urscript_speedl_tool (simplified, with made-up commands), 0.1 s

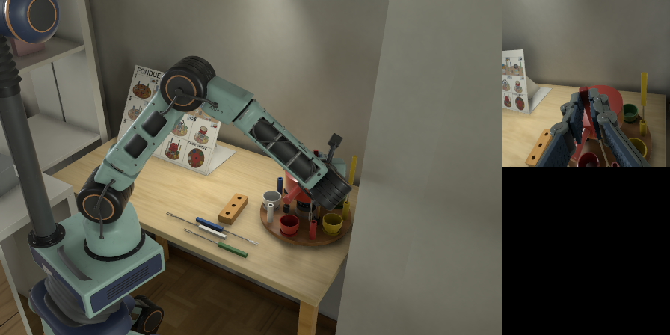R 175 695 1087, 3 34 94, 100 0 -3, 11. Base. Camera 997, 1 56 83, 100 -1 0

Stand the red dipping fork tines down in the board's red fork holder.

speedl(in_tool([-0.013, 0.030, -0.015, -0.01, 0.25, 0.03]), a=5)
rq_move(255)
set_base([0.000, 0.000, 0.00])
